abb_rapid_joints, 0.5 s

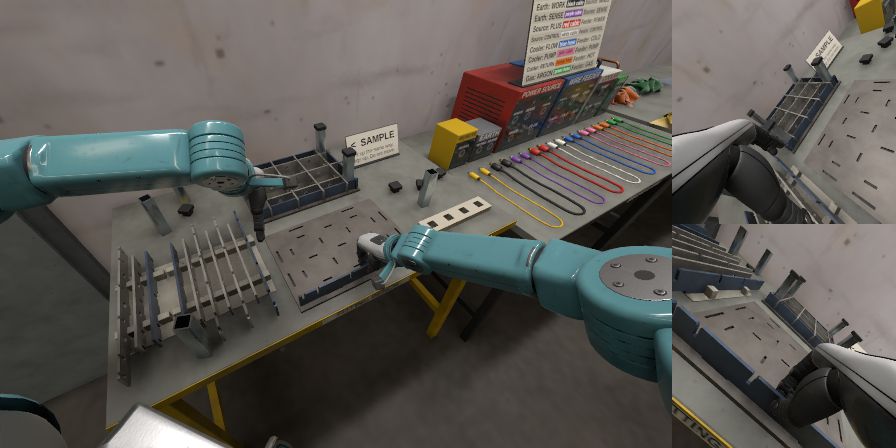R joints 82 -4 -123 55 72 -16 34, 548 100 44, 7 9 -99, 66 75 11, 0, tips 15 39 124, 19 53 125, 5 54 125. L joints 87 64 -88 124 49 -89 91, 464 311 225, 0 0 -100, -87 -50 0, 96, tips 15 12 123, 21 -106 124, 4 -106 126. Torso joints 396. Base. Head 20 44. Camera 119 28 607, 68 24 -70, 33 -94 0
T_ROB_R: MoveAbsJ [82.4,-3.8,-122.5,55.4,72.3,-16.2,34.2], vmax, fine, tool0;
T_ROB_R: g_MoveTo 0.0;
T_ROB_R: Set_thumb [14.5,38.8,123.8];
T_ROB_R: Set_index [19.0,53.0,125.4];
T_ROB_R: Set_middle [4.7,53.7,125.1];
T_ROB_L: MoveAbsJ [87.2,64.0,-87.7,123.9,48.7,-88.7,90.7], vmax, fine, tool0;
T_ROB_L: g_MoveTo 96.0;
T_ROB_L: Set_thumb [15.1,12.2,123.0];
T_ROB_L: Set_index [21.0,-106.2,124.0];
T_ROB_L: Set_middle [4.1,-105.8,125.5];
Set_torso [396.4];
Set_base [0.0,0.0,0.0];
Set_head [19.5,44.1];

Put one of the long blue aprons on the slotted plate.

T_ROB_R: MoveAbsJ [79.9,-3.4,-118.9,53.9,72.0,-17.7,30.2], vmax, fine, tool0;
T_ROB_R: Set_thumb [14.2,38.4,124.0];
T_ROB_R: Set_index [19.6,53.6,125.2];
T_ROB_R: Set_middle [4.7,54.3,124.9];
T_ROB_L: MoveAbsJ [87.2,63.9,-87.7,123.7,48.6,-88.6,90.7], vmax, fine, tool0;
T_ROB_L: Set_thumb [15.1,12.3,123.6];
T_ROB_L: Set_index [21.1,-106.2,124.2];
T_ROB_L: Set_middle [4.0,-105.3,125.4];
Set_base [-0.1,-0.1,0.0];
Set_head [19.7,44.1];
